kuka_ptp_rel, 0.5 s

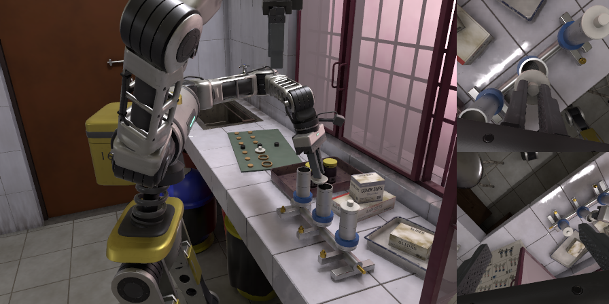R joints 160 31 -110 83 -33 115 -125, 303 -157 1396, 0 0 -100, 0 100 0, 110. L joints 91 37 -87 114 -101 82 49, 439 78 1040, 26 -14 -95, -48 -88 0, 15. Torso joints 465. Base. Camera 267 -850 1506, -7 91 -40, 100 6 -4

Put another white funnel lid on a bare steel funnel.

L: PTP_REL {A1 -1.88, A2 -2.23, A3 -1.14, A4 -3.79, A5 -2.11, A6 -1.79, A7 -1.31}
L: GRIP(9.8)
